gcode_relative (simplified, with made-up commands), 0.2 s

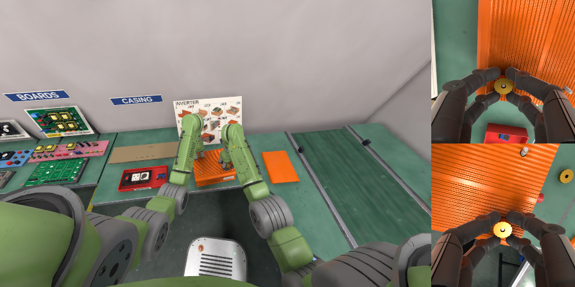R 500 -12 924, 0 0 -100, 57 -82 0, 7, tips 19 -10 146, 18 12 146, -18 11 147, -18 -11 147. L 542 160 923, 0 0 -100, -91 -42 0, 5, tips 19 10 147, 18 -11 147, -18 -11 147, -18 12 146. Base. Head 7 52. Camera 109 10 1604, 61 7 -79, 12 -99 0

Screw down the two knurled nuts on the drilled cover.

T1 G91 G1 X-0.4 Y-0.9 Z-0.3 A-0.2 B-0.1 C14.7 S0.0
T1 M100 (thumb) 0.0 3.7 0.0
T1 M100 (index) 0.0 -2.4 0.1
T1 M100 (middle) 0.0 -3.0 0.1
T1 M100 (ring) 0.0 3.1 0.1
T2 G91 G1 X0.6 Y0.2 Z-0.1 A0.0 B-0.4 C14.8 S0.3
T2 M100 (thumb) 0.0 -4.4 0.1
T2 M100 (index) 0.0 3.0 0.1
T2 M100 (middle) 0.0 3.0 0.1
T2 M100 (ring) 0.0 -3.4 0.1
